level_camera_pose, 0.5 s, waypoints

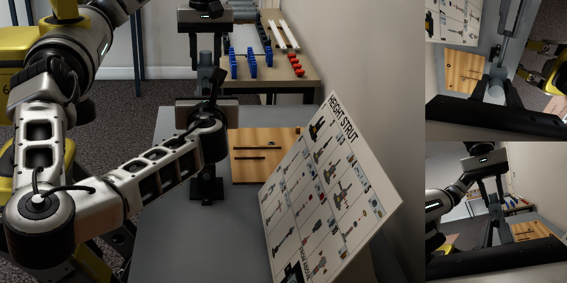R -13 378 933, -2 0 100, 100 0 2, 16. L -15 355 1033, 0 100 0, -100 0 -2, 35. Base. Camera 669, 0 46 89, 100 0 0
R497594483498500600600500502016 L496589508500600500400500498035 B500500500

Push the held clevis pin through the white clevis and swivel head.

R497594486498500600600500502000 L496589508500600502400500498000
